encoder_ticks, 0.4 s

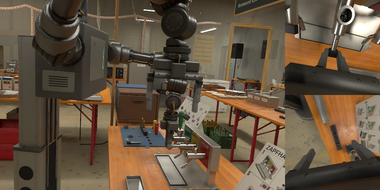R joints 140 47 -134 122 -70 25 -124, 437 -361 1170, 0 0 -100, 99 17 0, 110. L joints 86 15 -113 103 -67 -8 11, 454 114 897, -2 0 -100, 24 -97 0, 25. Torso joints 826. Base. Camera 409 -989 1287, -8 99 -15, 99 9 7
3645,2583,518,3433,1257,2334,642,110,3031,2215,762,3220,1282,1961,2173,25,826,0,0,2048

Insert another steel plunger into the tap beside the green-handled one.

3646,2582,518,3432,1256,2335,641,110,3046,2215,746,3132,1305,2007,2091,17,825,0,0,2048
